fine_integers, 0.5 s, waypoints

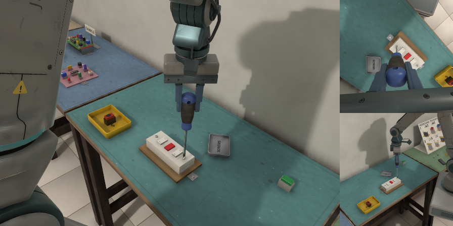R 478 -86 224, 1 -1 -100, -35 94 -1, 31. Base. Camera -13 -214 589, 75 26 -61, 34 -94 2
47827,-8643,22377,-5624,30854,-134,3090,0,0,0

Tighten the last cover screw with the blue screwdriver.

47991,-8573,22411,-22255,22204,-153,2172,1,1,1
